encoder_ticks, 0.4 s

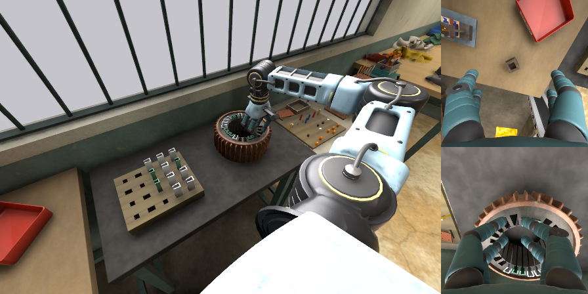R joints 86 99 -92 99 -95 85 106, 355 -557 125, -2 -9 -100, 27 96 -9, 22, tips 19 -20 131, 19 18 130, -19 19 131, -19 -19 131. L joints 119 52 -108 86 -73 97 -57, 510 295 287, 0 0 -100, 0 -100 0, 112, tips 19 66 131, 19 -66 131, -19 -66 131, -19 66 131. Torso joints 648. Base. Head -49 46. Camera 105 -60 589, 45 -52 -72, -75 -66 0
3024,3172,1003,3174,964,3017,3258,22,19,-20,131,19,18,130,-19,19,131,-19,-19,131,3406,2635,822,3026,1222,3152,1395,112,19,66,131,19,-66,131,-19,-66,131,-19,66,131,648,0,0,2048,1492,2574

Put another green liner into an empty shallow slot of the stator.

3041,3167,1048,3207,974,3080,3220,24,19,-20,131,19,19,132,-19,19,131,-19,-19,131,3406,2636,822,3026,1222,3152,1395,112,19,66,131,19,-66,131,-19,-66,131,-19,66,131,648,0,0,2048,1494,2574
